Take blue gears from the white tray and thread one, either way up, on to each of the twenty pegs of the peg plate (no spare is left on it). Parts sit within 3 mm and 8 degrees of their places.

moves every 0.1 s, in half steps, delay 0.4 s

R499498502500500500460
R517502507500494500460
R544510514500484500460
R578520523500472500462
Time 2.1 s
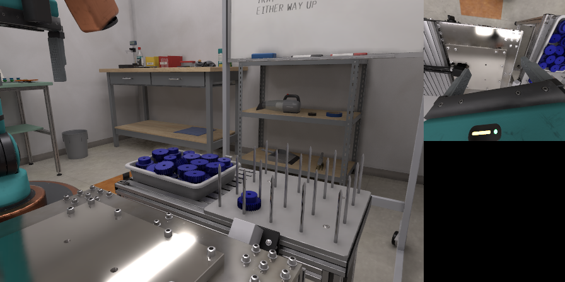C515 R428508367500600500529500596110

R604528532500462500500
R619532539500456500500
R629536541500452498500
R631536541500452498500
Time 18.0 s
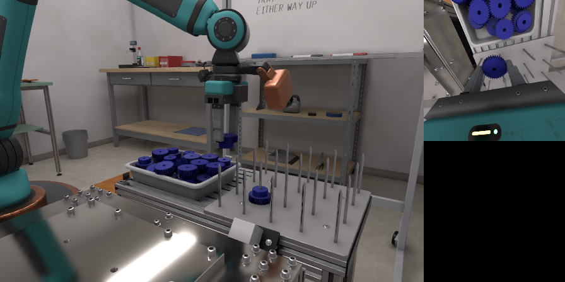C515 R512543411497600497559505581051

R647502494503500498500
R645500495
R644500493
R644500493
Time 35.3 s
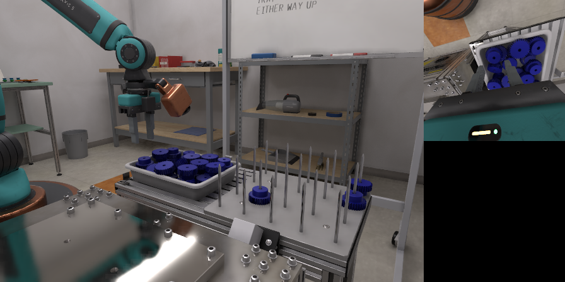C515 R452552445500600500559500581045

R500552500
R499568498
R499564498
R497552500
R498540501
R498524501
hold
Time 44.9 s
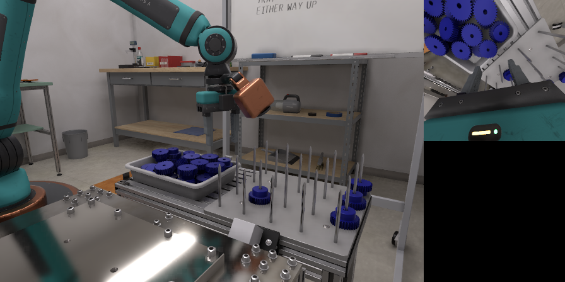C515 R506550425503600497593498537059

hold
R498496499
hold
hold
R499524497
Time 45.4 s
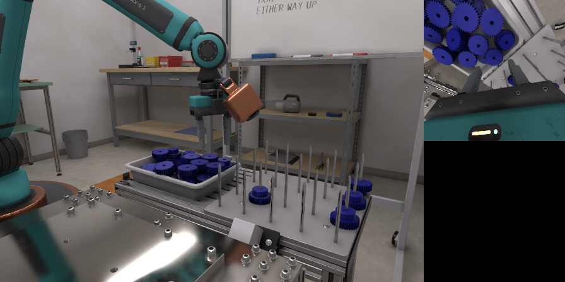C515 R503552428503600497593498536059

R500552496503500499500
R500568496
R502564496
R501550498
R500538500
R498524499
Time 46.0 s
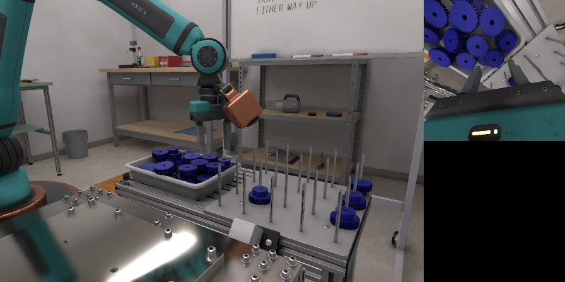C515 R503557428503600497593498536059

hold
hold
R498498499500500500484
hold
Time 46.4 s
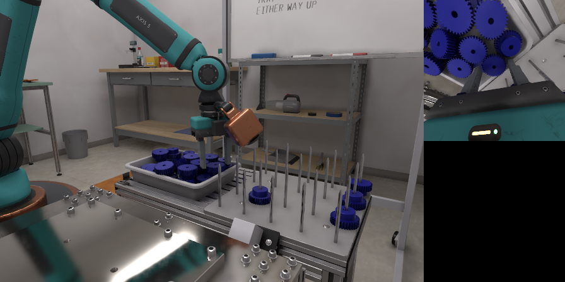C515 R503566428503600498593498536059

hold
hold
R500494500
R500480500
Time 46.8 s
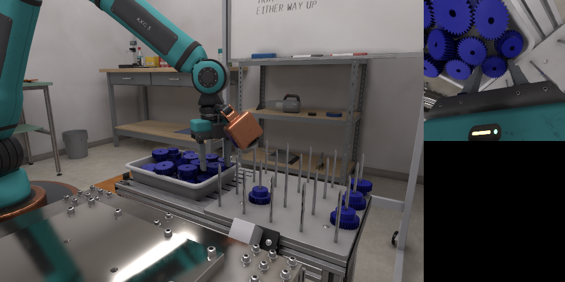C515 R503567427503600498593498536051

R500460500500500500490
R498434499500498500500
R498418499500494500500
R499416497500492500500
R502424494500490500500
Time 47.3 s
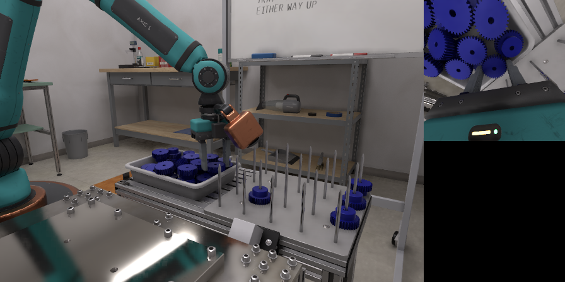C515 R503566427503600498593498536051

R502448494
hold
hold
hold
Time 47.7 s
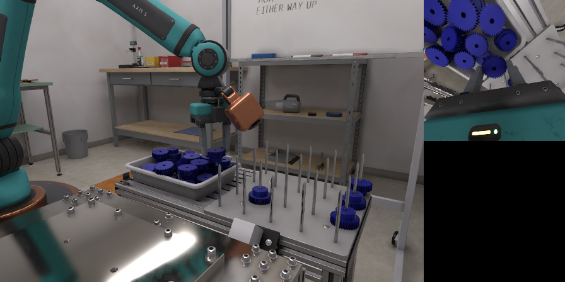C515 R503555427503600498593498538051

hold
R511474485500494500500
R525456465500488500500
R550456433501482503500
